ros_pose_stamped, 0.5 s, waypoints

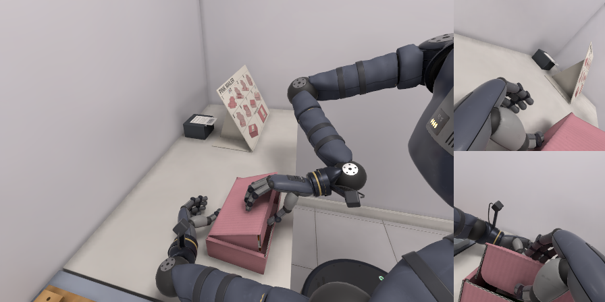R 450 98 111, 52 38 -76, 84 -6 54, 49, tips 15 15 124, 21 78 126, 4 79 125, -12 80 122, -28 81 109. L 598 62 53, -45 -86 -24, -88 47 0, 47, tips 15 -16 124, 21 -78 125, 4 -78 125, -12 -78 121, -28 -81 109. Base. Camera 413 461 543, 25 -79 -56, -96 -28 -4
right_pose: {position: {x: 0.4499, y: 0.0983, z: 0.1114}, orientation: {x: 0.643, y: 0.684, z: 0.339, w: 0.063}}
right_gripper: {position: 0.0487}
right_thumb: {thumb_x: 0.0152, thumb_y: 0.0148, thumb_z: 0.1243}
right_index: {index_x: 0.0210, index_y: 0.0781, index_z: 0.1256}
right_middle: {middle_x: 0.0043, middle_y: 0.0788, middle_z: 0.1254}
right_ring: {ring_x: -0.0122, ring_y: 0.0796, ring_z: 0.1218}
right_little: {little_x: -0.0276, little_y: 0.0808, little_z: 0.1092}
left_pose: {position: {x: 0.5981, y: 0.0618, z: 0.0531}, orientation: {x: 0.408, y: -0.674, z: 0.316, w: 0.528}}
left_gripper: {position: 0.0469}
left_thumb: {thumb_x: 0.0150, thumb_y: -0.0165, thumb_z: 0.1245}
left_index: {index_x: 0.0213, index_y: -0.0784, index_z: 0.1250}
left_middle: {middle_x: 0.0035, middle_y: -0.0783, middle_z: 0.1250}
left_ring: {ring_x: -0.0124, ring_y: -0.0785, ring_z: 0.1215}
left_little: {little_x: -0.0276, little_y: -0.0811, little_z: 0.1087}
base: {forward: 0.0000, left: 0.0000, turn_left: 0.000}

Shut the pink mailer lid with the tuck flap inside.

right_pose: {position: {x: 0.4499, y: 0.0994, z: 0.1071}, orientation: {x: 0.675, y: 0.677, z: 0.293, w: 0.021}}
right_gripper: {position: 0.0339}
right_thumb: {thumb_x: 0.0142, thumb_y: 0.0208, thumb_z: 0.1233}
right_index: {index_x: 0.0210, index_y: 0.0775, index_z: 0.1256}
right_middle: {middle_x: 0.0043, middle_y: 0.0767, middle_z: 0.1254}
right_ring: {ring_x: -0.0124, ring_y: 0.0765, ring_z: 0.1218}
right_little: {little_x: -0.0277, little_y: 0.0802, little_z: 0.1092}
left_pose: {position: {x: 0.5982, y: 0.0618, z: 0.0525}, orientation: {x: 0.409, y: -0.674, z: 0.316, w: 0.528}}
left_gripper: {position: 0.0509}
left_thumb: {thumb_x: 0.0150, thumb_y: -0.0129, thumb_z: 0.1246}
left_index: {index_x: 0.0213, index_y: -0.0786, index_z: 0.1250}
left_ring: {ring_x: -0.0124, ring_y: -0.0786, ring_z: 0.1215}
left_little: {little_x: -0.0277, little_y: -0.0807, little_z: 0.1088}
